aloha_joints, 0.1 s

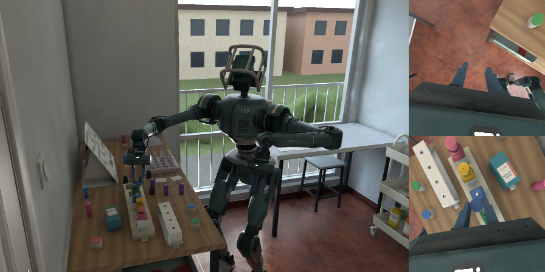R joints 72 34 -65 71 -106 73 -7, 638 -183 161, 33 27 -90, 63 -77 0, 29. L joints 95 71 -93 117 80 -83 27, 445 324 197, 26 5 -97, -32 -94 -13, 40. Torso joints 367. Base. Camera 1577 896 853, -76 -57 -32, -60 80 1
[1.659, 1.240, -1.620, 2.043, 1.390, -1.444, 0.475, 0.37, 1.263, 0.586, -1.138, 1.240, -1.849, 1.281, -0.117, 0.27, 0.367, 0.000, 0.000, 0.000]

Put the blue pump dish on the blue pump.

[1.659, 1.240, -1.620, 2.042, 1.390, -1.444, 0.475, 0.37, 1.264, 0.574, -1.140, 1.222, -1.850, 1.278, -0.122, 0.14, 0.367, 0.000, 0.000, 0.000]
